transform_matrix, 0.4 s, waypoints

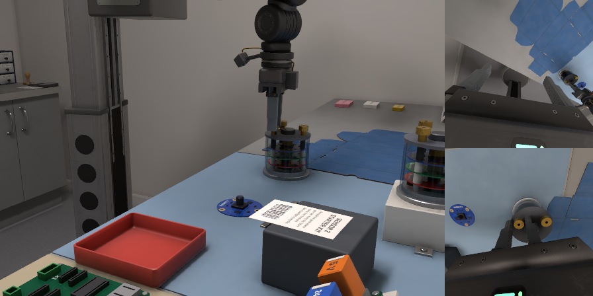R 461 -354 938, 0 0 -100, 16 99 0, 26. L 626 91 1248, 0 0 -100, 0 -100 0, 110. Base. Camera 515 -1281 1130, -17 95 -26, 98 18 1
right matrix: -0.988 0.157 -0.003 0.461 0.157 0.988 0.002 -0.354 0.003 0.002 -1.000 0.938; gripper: 0.026
left matrix: 1.000 -0.001 -0.002 0.626 -0.001 -1.000 0.000 0.091 -0.002 0.000 -1.000 1.248; gripper: 0.110
base: 0.000 0.000 0.000

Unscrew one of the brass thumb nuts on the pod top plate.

right matrix: -0.984 0.180 -0.003 0.461 0.180 0.984 0.002 -0.354 0.003 0.001 -1.000 0.938; gripper: 0.013
left matrix: 1.000 -0.001 -0.001 0.626 -0.001 -1.000 0.000 0.091 -0.001 0.000 -1.000 1.248
